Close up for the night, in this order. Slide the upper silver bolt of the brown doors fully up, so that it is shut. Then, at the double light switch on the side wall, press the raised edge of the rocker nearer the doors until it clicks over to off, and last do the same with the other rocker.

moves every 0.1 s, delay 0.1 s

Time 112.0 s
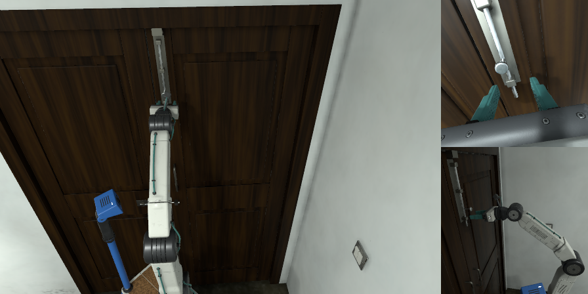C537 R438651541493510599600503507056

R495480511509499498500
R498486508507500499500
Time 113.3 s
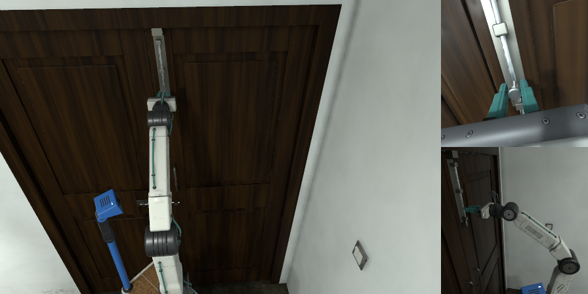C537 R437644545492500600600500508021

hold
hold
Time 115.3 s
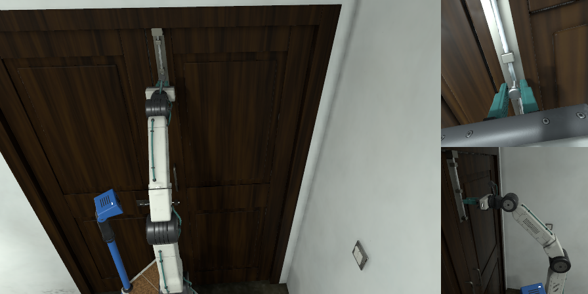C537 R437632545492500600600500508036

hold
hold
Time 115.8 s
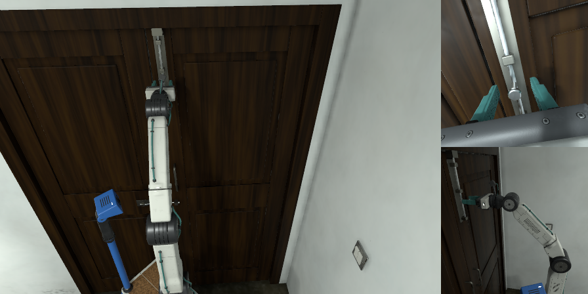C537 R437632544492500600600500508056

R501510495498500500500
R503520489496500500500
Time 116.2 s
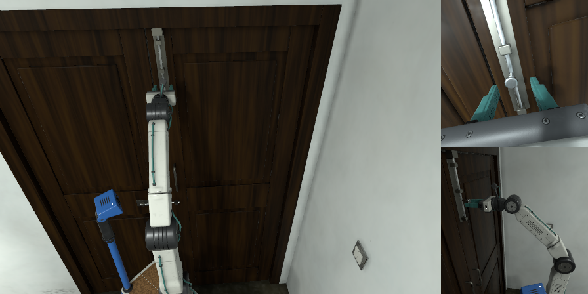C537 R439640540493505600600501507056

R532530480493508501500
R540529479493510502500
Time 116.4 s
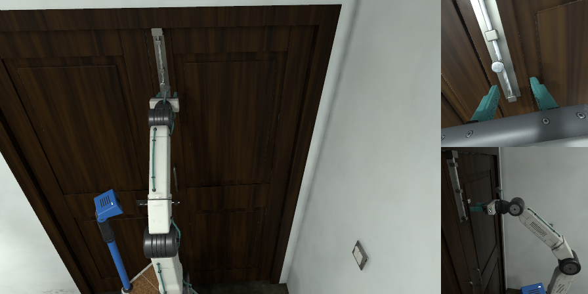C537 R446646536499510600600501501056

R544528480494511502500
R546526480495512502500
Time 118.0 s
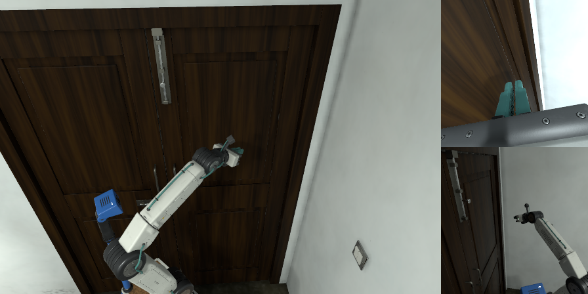C537 R528695496563538568571506430000

R545526476496512502500
R545526475497511502500
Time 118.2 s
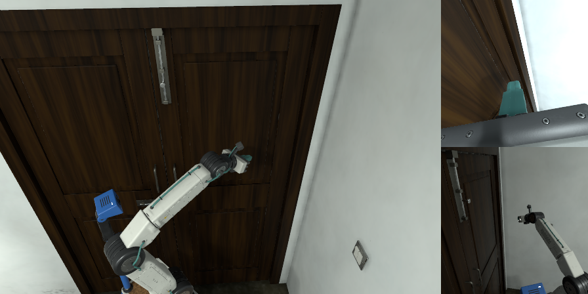C537 R538701491568541561565506424000

R544526475497511502500
R544525475497511502500
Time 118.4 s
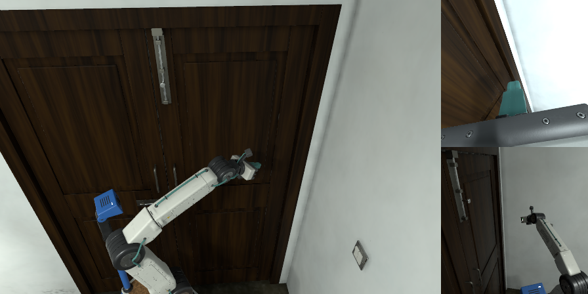C537 R547706485572543555559505419000

R543526475497511503500
R543527474497510503500
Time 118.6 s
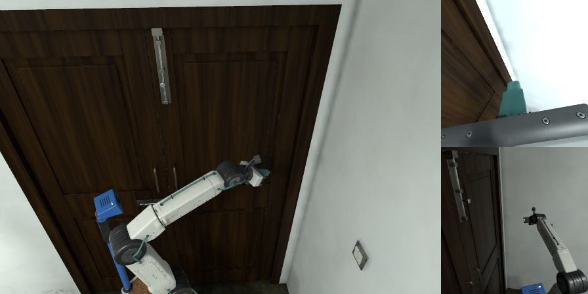C537 R556712479574546548552505415000

R543526474497509502500
R543526474498509502500
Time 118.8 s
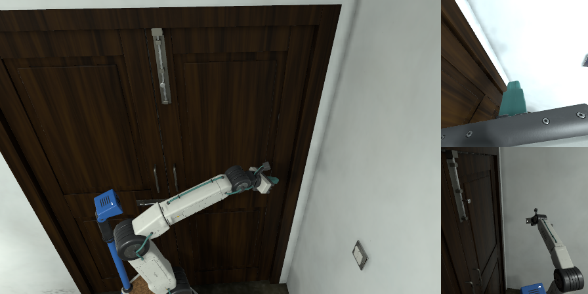C537 R563717475576548544548504413000

R542526474498509502500
R542526473498509502500
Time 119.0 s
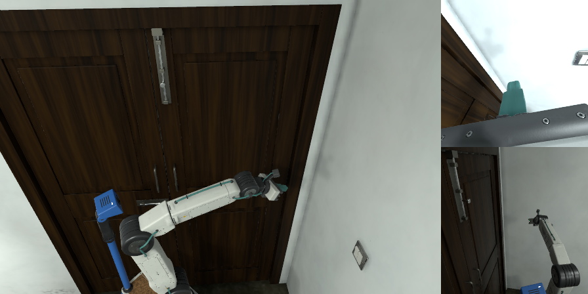C537 R575724468578550537541504409000

R541526473498509502500
R541526473498508502500
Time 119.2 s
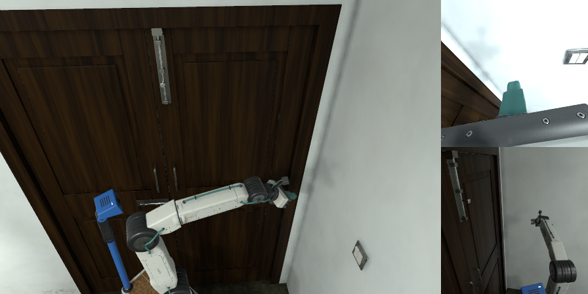C537 R582728463579552533536503407000

R540526473498508501500
R540527472498508501500
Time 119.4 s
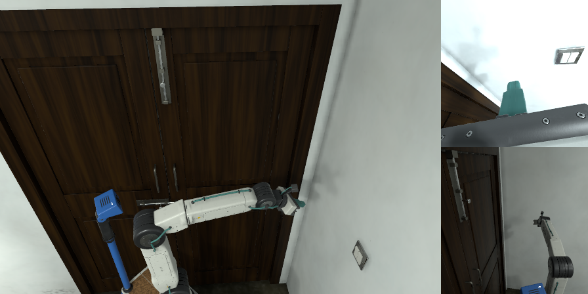C537 R590734457580553528531502405000

R540526472498507502500
R540526472499507502500
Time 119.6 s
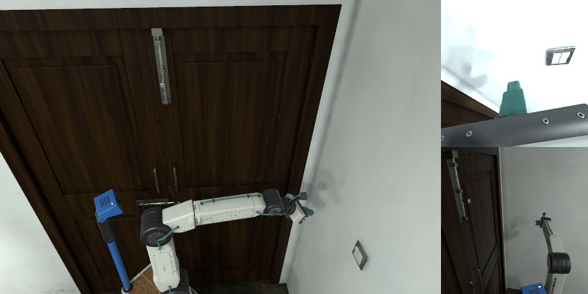C537 R599740451581555523526502403000

R539527472499507501500
R538527472499507501500
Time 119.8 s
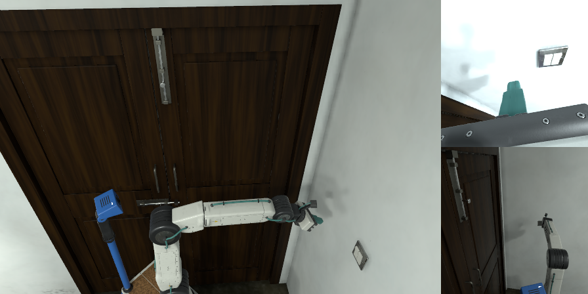C537 R608746445581556518521501402000

R538527472499507501500
R537526472499506500500
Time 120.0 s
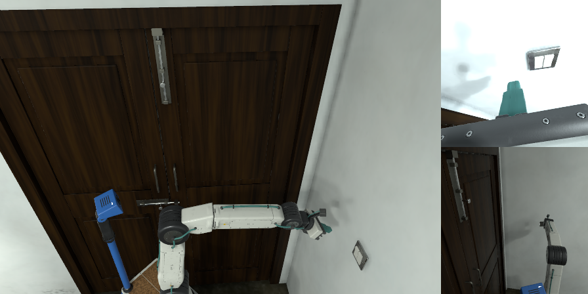C537 R616752438581557514516501401000

R534524474499505500500
R529520478499505501500
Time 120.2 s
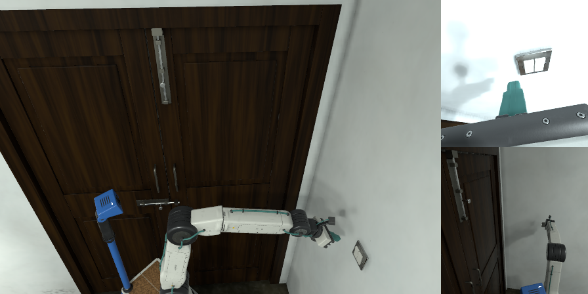C537 R624757432582557510512500401000

R521515484
R514511489500502500500
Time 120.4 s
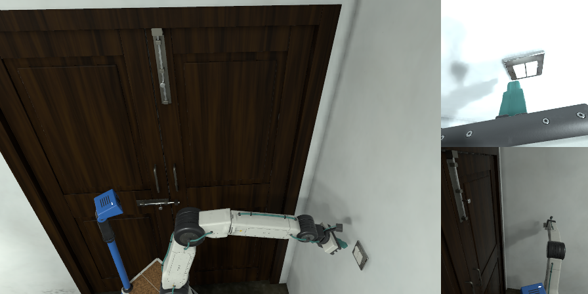C537 R630762428581558508509500400000

R507505494
hold
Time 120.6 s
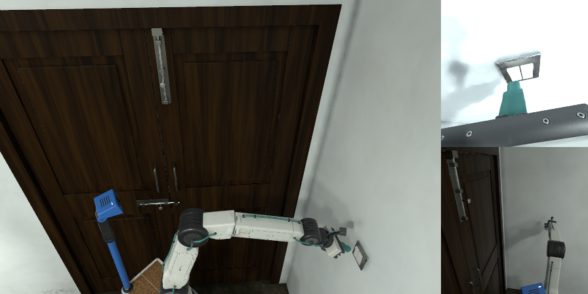C537 R631763427581558507509500400000

hold
hold
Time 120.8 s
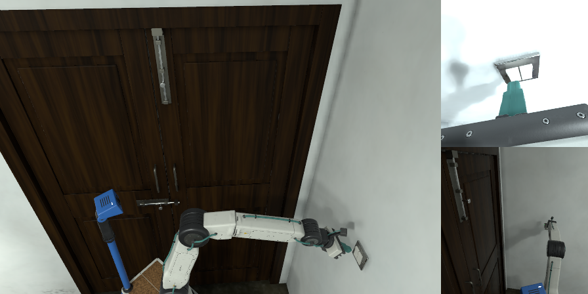C537 R631762427581558507509500400000

R510504501
R520508502
R520508502
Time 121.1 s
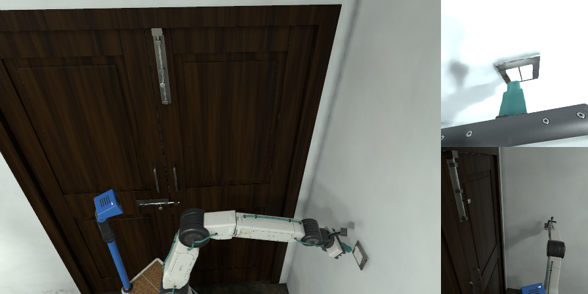C537 R634764428581558507509500400000

R512501501
hold
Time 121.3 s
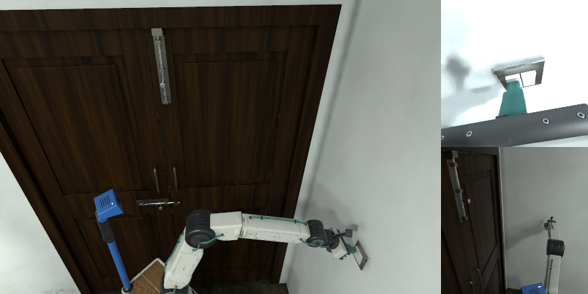C537 R638765428581558507509500400000

R502500500
hold
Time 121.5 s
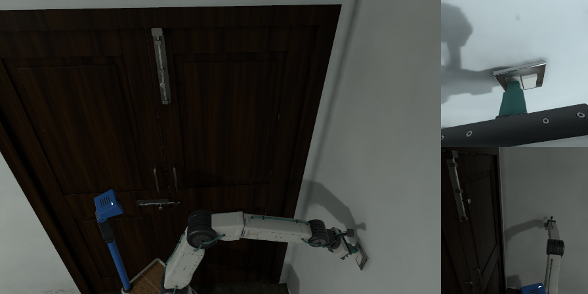C537 R638764428581558507509500400000

hold
R494501499
R488501495
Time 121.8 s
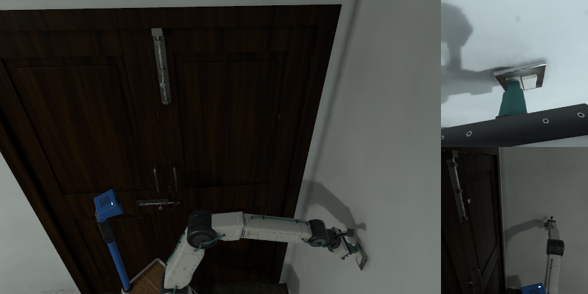C537 R638764428581558507509500400000

R488499486
R495500480
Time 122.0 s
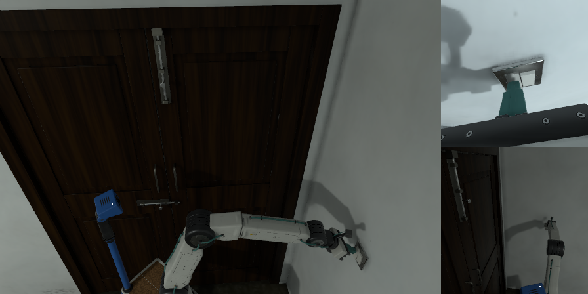C537 R635765426581558507509500400000

R504500484
R510501492
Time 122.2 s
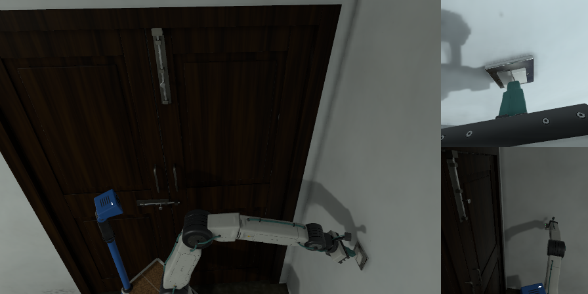C537 R635765422582557507509500400000

R511501498
R510499500
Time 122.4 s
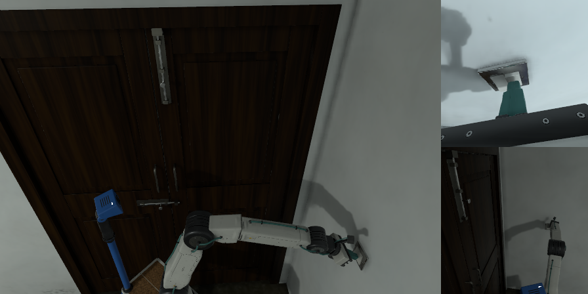C537 R637765421581558507509500400000

R506499501
hold
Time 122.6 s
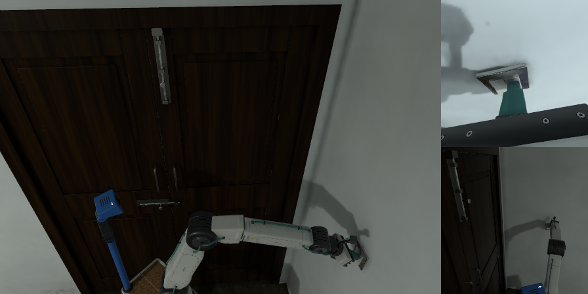C537 R639765421581558507509500400000

hold
R493497500
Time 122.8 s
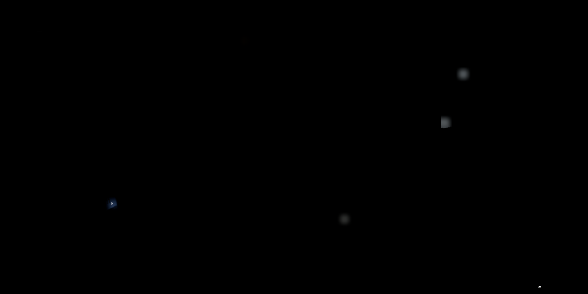C537 R639765421581558507508500400000

R482494499500500499540
R468490497500500499540
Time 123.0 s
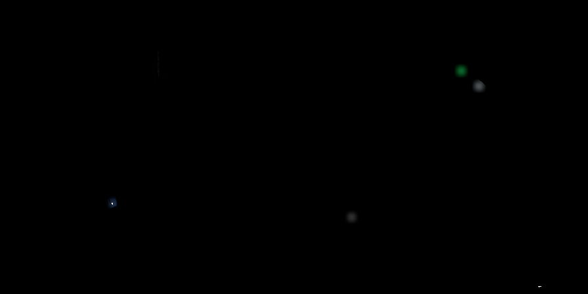C537 R634763420582557507509500400000

R461488496500500500540
R459487496500500501540
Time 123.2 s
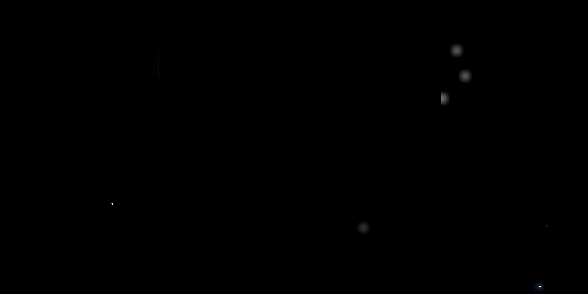C537 R624760419582557507508500400038

R463490497500500501540
R471491498500500500540
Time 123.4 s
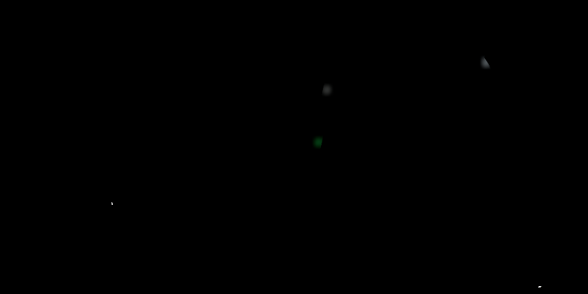C537 R617758419582557507508500400078

R481494499500500500540
R491497499500500500530
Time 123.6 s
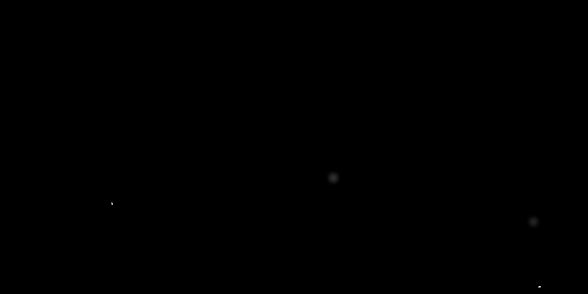C537 R613757419582557507508500400110

hold
hold
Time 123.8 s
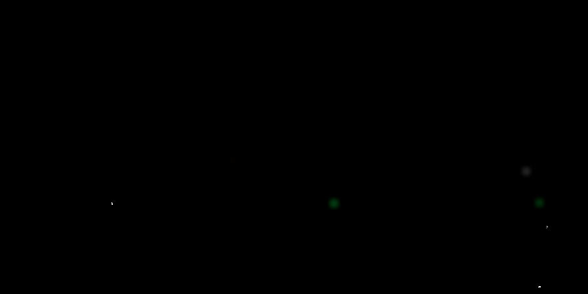C537 R613757419582557507508500400110

hold
hold
